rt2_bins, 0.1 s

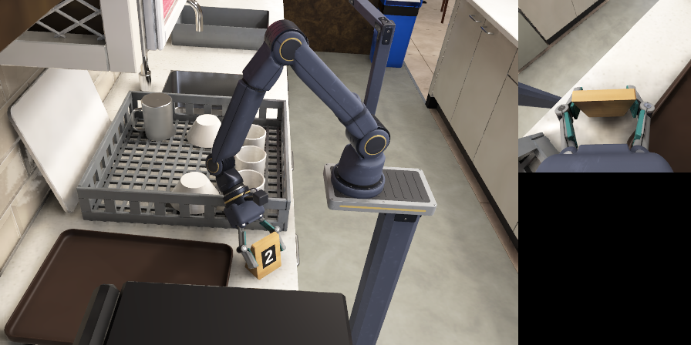R 332 221 43, -50 55 -67, 74 67 0, 69. Camera 372 943 806, -1 -80 -60, -100 -2 5

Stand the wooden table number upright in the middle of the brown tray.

0 128 128 132 128 128 128 96
